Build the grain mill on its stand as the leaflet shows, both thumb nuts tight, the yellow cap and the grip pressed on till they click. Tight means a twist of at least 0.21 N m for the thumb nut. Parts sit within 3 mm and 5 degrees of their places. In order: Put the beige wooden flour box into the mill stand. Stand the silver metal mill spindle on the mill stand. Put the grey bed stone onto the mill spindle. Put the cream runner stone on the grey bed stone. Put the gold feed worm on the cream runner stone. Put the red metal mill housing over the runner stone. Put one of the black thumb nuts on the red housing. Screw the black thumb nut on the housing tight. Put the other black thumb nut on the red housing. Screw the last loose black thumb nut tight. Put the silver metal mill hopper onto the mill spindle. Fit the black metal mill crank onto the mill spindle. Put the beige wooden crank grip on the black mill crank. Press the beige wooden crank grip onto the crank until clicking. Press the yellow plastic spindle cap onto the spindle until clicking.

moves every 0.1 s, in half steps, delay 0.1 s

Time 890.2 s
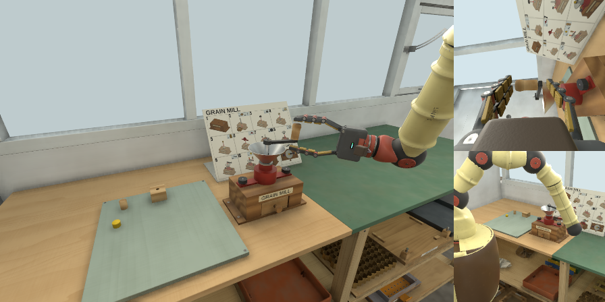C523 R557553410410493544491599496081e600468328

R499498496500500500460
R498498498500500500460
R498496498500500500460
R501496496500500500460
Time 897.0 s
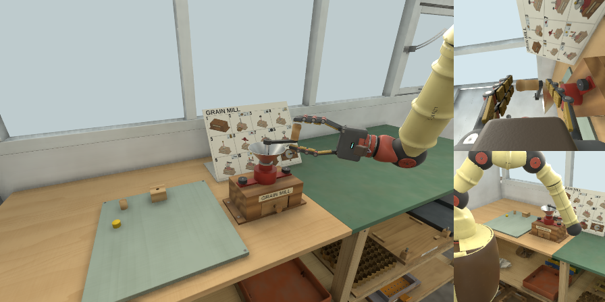C523 R557553410410494544491600496078e600467327

R506486493479498453500
R506486491474496437500
R506480491468496428500
R505478495465496423500
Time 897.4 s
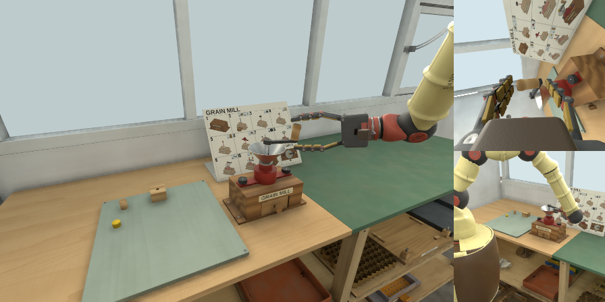C523 R558552409412524542519597483078e597451320

R503478496465496421500
R502476500465494421500
R498474502465496423500
R493474505466496426500
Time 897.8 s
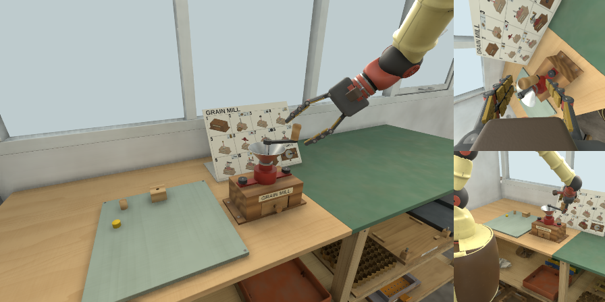C523 R559547409443578526568563463078e580427310

R489476506469496430500
R487478505473496435500
R487484503477498444500
R489484504481500455464
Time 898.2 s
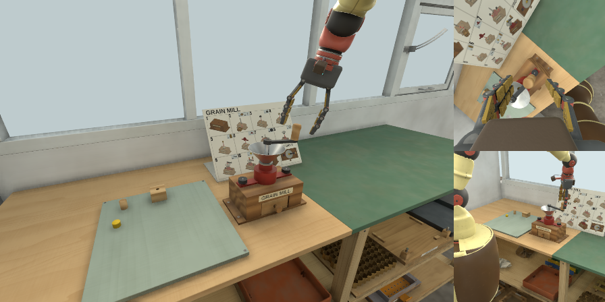C523 R557543410479597509587523457078e570424312

R492472500487500473500
R491454496
R471438484498496498500
R442430476500492500500
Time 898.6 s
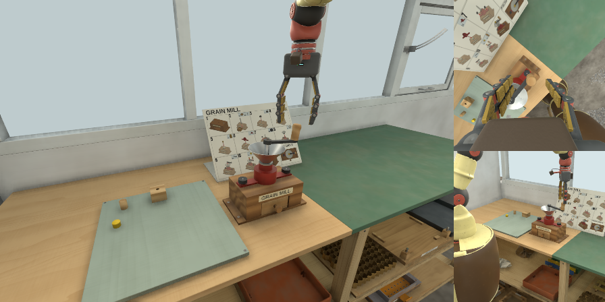C523 R554537411500600501590501456073e562423313

R406446470498486500500
R383470465498484500500
R373498463498482500500
R373510463500482500500
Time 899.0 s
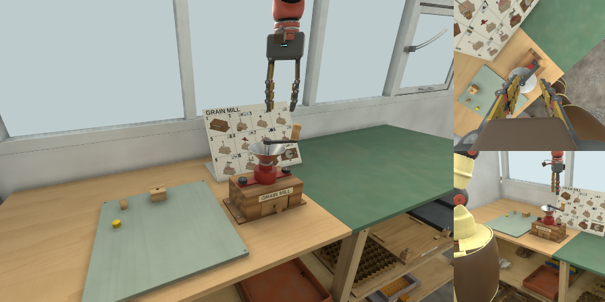C523 R538528406500600500593500464044e556420309

R377520460500480500500
R379522461500478502500
R379528461500478502500
R379534463500478502500
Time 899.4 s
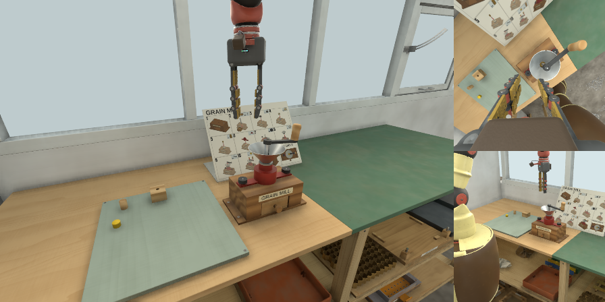C523 R513532398501600500597499477042e545421307

R379540465500478502500
R381544465500476502500
R381546463500476502500
R383548464500476502500
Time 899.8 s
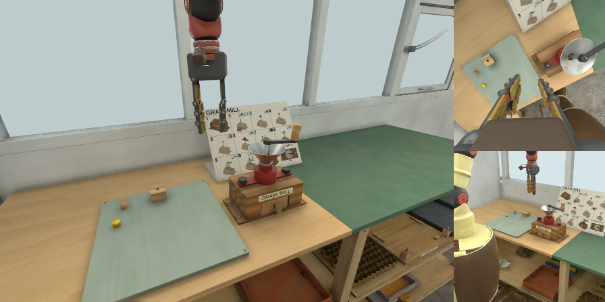C523 R485541391501600500600499495042e530427308

R387550464502476502500
R388554467502476502500
R390558467500478502500
R390564467500478502500
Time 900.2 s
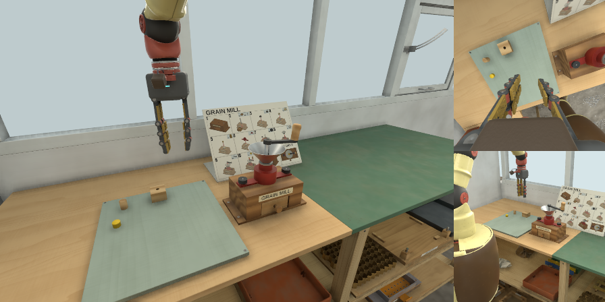C523 R462552383501600500599499511042e516436309

R394568468500478502500
R398570469502480502500
R402576471502480502500
R408580473502482502500
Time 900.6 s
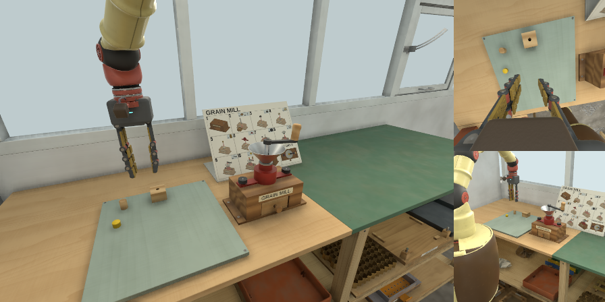C523 R440567377501600500597499525042e502450309

R421582478500484502500
R436578483499488504500
R458568487501490504500
R475558491501492504500
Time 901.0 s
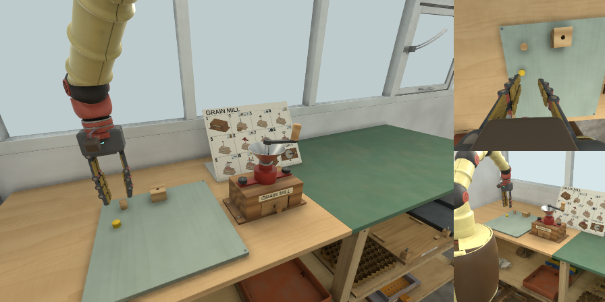C523 R425581373501600500594499535042e494462310

R491542496
R498532500500498502500
R500518500
R500510500
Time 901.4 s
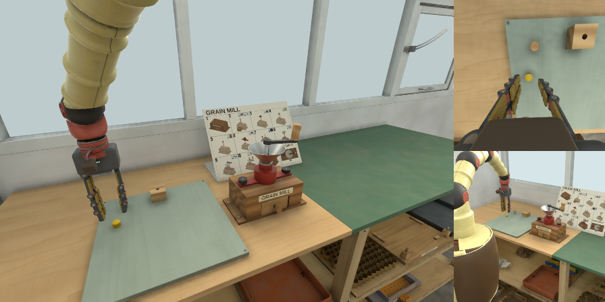C523 R421592372500600500592500539042e490471311

hold
hold
hold
R504496499
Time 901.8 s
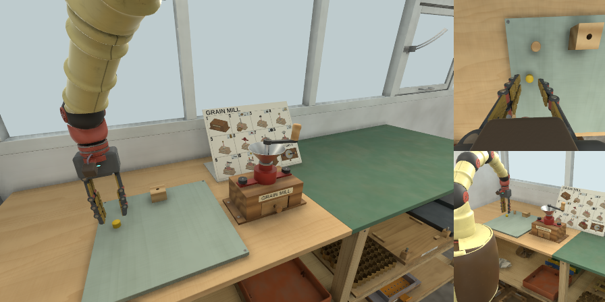C523 R420593372500600500592500539042e490471311

hold
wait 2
R506496501
hold
R506496501
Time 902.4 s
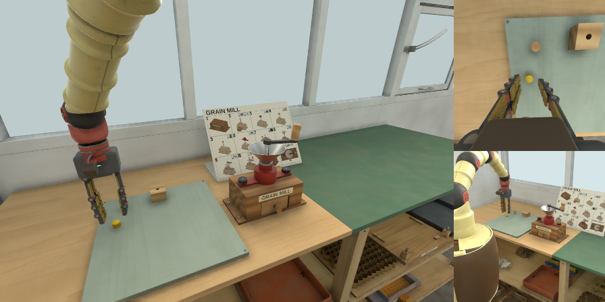C523 R421593372500600500592500539042e490471311

hold
hold
R502518500
R502536500
R502540498
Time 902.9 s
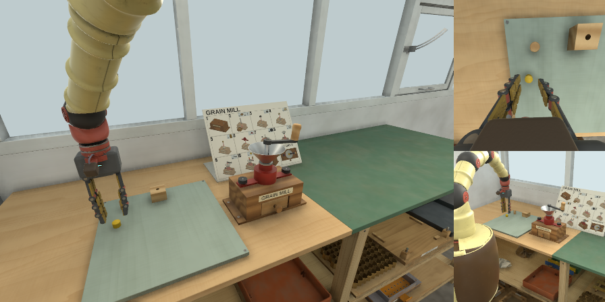C523 R421596372500600500592500539042e489474312

R502524500
R502510498
R504504499502500500460
R504498499502500500460
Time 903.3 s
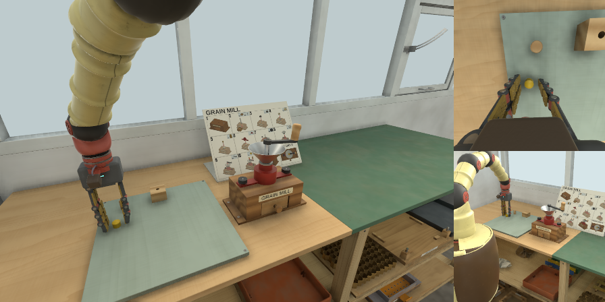C523 R421601372500600500592500539042e489477312

R504498499500500500460
hold
R502496500500500500460
hold
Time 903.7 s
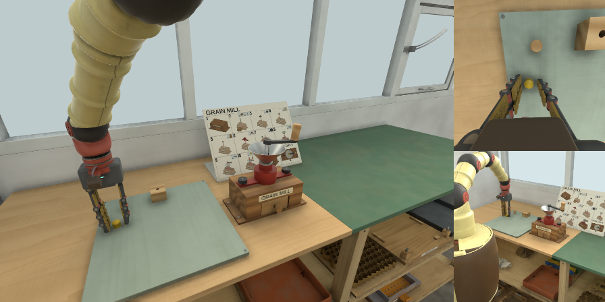C523 R421602372500600500592500539029e489477312

hold
hold
hold
hold
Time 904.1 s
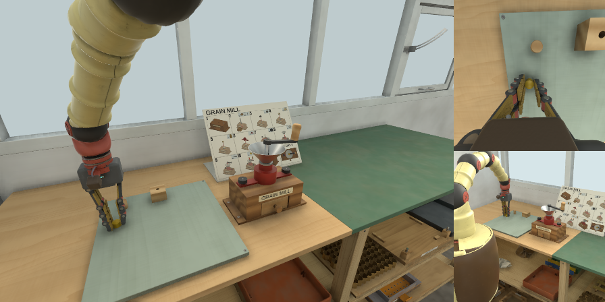C523 R421601372500600500592500539020e489477312

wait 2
R504474499
R504448499
R510414502
R520394502
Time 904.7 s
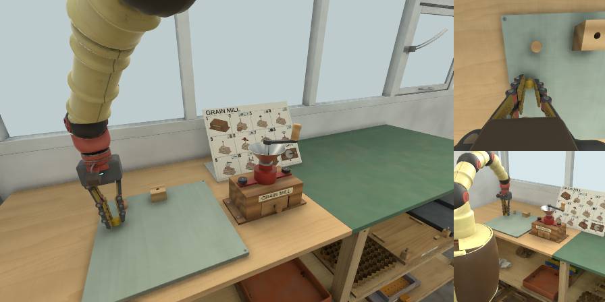C523 R421595372500600501592500539020e490470311

R535380509
R551378512
R570384519498500500500
R583392523
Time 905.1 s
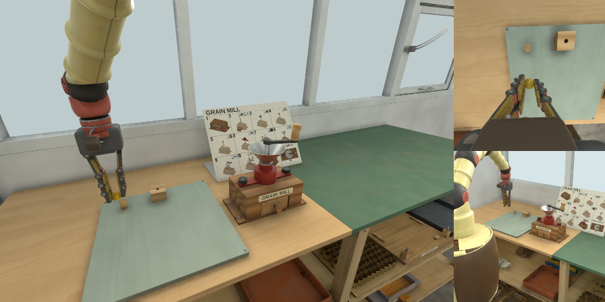C523 R428573374500600501592500539020e499452309

R595402526
R603412527
R610422529
R614430530
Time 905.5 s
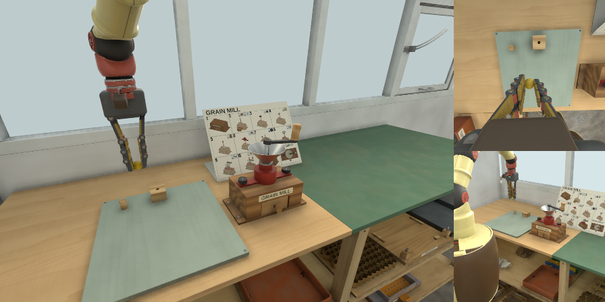C523 R447554379499600501592501539020e513437307

R618438531
R622444531
R624450532
R626456534
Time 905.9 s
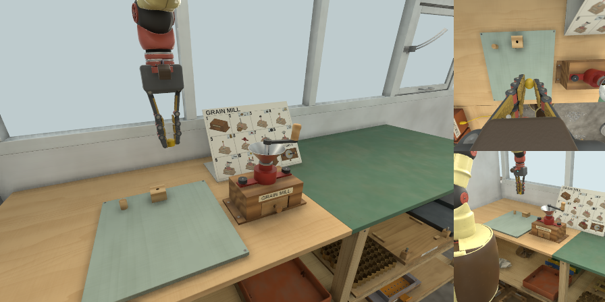C523 R467544385499600501592501539020e523430306

R628462535
R630468533
R630476533
R630482533
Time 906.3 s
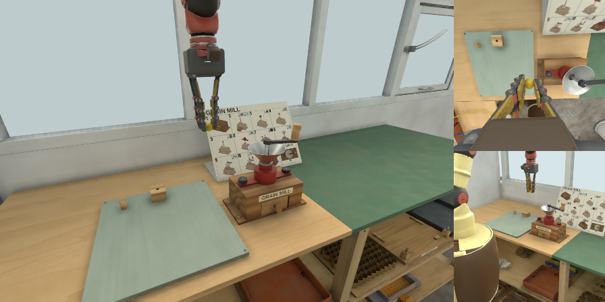C523 R495535393499600500592501539020e539422306

R630494533
R626502532
R607514526
R584522519
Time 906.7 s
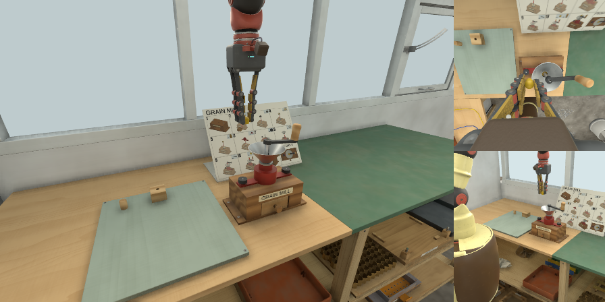C523 R521535401499600500592501539020e549422309

R553530509500500498500
R528530504
R510524500
R503514496
